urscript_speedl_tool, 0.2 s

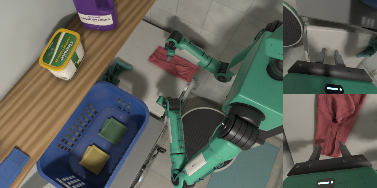R 165 1321 801, -6 100 6, -19 4 -98, 60. L 100 1326 454, -23 91 35, -80 -38 47, 31. Base. Camera 1403, -2 93 36, 100 2 0

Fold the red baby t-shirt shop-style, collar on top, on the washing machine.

speedl(in_tool([-0.057, -0.060, 0.017, -0.02, 0.02, -0.99]), a=5) # right
rq_move(116) # right
speedl(in_tool([0.000, 0.000, 0.000, 0.00, 0.00, 0.00]), a=5) # left
rq_move(182) # left
set_base([0.000, 0.000, 0.00])
